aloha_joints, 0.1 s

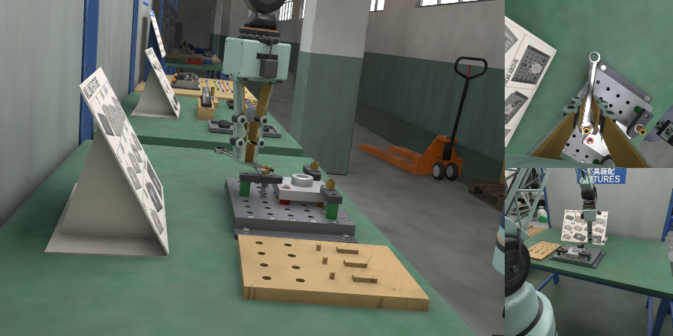R joints -3 43 103 0 34 67, 808 42 103, 1 0 -100, -89 -45 -1, 18. Torso joints 161. Camera 944 1317 351, -12 -97 -22, -99 10 10
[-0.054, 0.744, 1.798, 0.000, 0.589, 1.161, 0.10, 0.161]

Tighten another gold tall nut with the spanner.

[-0.051, 0.745, 1.794, 0.006, 0.609, 1.205, 0.00, 0.161]
